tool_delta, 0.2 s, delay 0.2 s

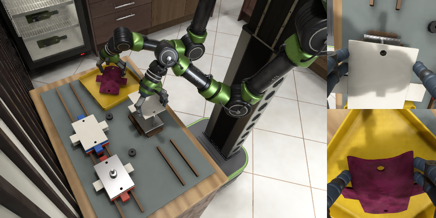R -195 864 873, 1 99 13, 100 0 -8, 87, tips 0 -52 146, 12 51 147, -12 52 146. L 2 781 595, 7 99 -10, -81 0 -58, 90, tips 0 54 145, 12 -53 147, -12 -54 147. Base. Camera 1783, 5 80 60, 100 -6 0

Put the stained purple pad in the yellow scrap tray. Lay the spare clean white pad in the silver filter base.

R496499534500500500485t500513500i500491501m500488500 L499500511500500500485t500485500i500513500m500513500 B500500500
